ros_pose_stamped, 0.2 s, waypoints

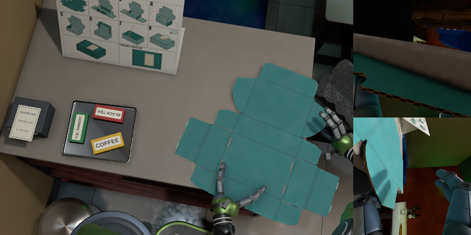R 675 -185 61, 53 85 6, -8 -3 100, 100, tips 0 -60 146, 12 58 147, -12 58 147. L 401 -5 15, 95 -24 -18, 24 97 -7, 126, tips 0 75 145, 12 -75 146, -12 -74 147. Base. Camera 134 137 1365, 28 9 -96, 33 -94 0
right_pose: {position: {x: 0.6751, y: -0.1853, z: 0.0606}, orientation: {x: 0.170, y: 0.663, z: 0.696, w: 0.219}}
right_gripper: {position: 0.1003}
right_thumb: {thumb_x: 0.0000, thumb_y: -0.0597, thumb_z: 0.1457}
right_index: {index_x: 0.0115, index_y: 0.0576, index_z: 0.1465}
right_middle: {middle_x: -0.0115, middle_y: 0.0578, middle_z: 0.1465}
left_pose: {position: {x: 0.4014, y: -0.0048, z: 0.0154}, orientation: {x: 0.069, y: 0.764, z: -0.103, w: 0.633}}
left_gripper: {position: 0.1261}
left_thumb: {thumb_x: 0.0000, thumb_y: 0.0754, thumb_z: 0.1455}
left_index: {index_x: 0.0115, index_y: -0.0745, index_z: 0.1458}
left_middle: {middle_x: -0.0115, middle_y: -0.0741, middle_z: 0.1465}
base: {forward: 0.0000, left: 0.0000, turn_left: 0.000}

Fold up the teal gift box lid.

right_pose: {position: {x: 0.6632, y: -0.1750, z: 0.0808}, orientation: {x: 0.146, y: 0.635, z: 0.726, w: 0.220}}
right_gripper: {position: 0.0999}
right_thumb: {thumb_x: 0.0000, thumb_y: -0.0592, thumb_z: 0.1458}
right_index: {index_x: 0.0115, index_y: 0.0580, index_z: 0.1465}
right_middle: {middle_x: -0.0115, middle_y: 0.0581, middle_z: 0.1465}
left_pose: {position: {x: 0.4005, y: -0.0043, z: 0.0053}, orientation: {x: 0.069, y: 0.771, z: -0.107, w: 0.625}}
left_gripper: {position: 0.1177}
left_thumb: {thumb_x: 0.0000, thumb_y: 0.0716, thumb_z: 0.1469}
left_index: {index_x: 0.0115, index_y: -0.0741, index_z: 0.1465}
base: {forward: 0.0003, left: -0.0001, turn_left: 0.000}
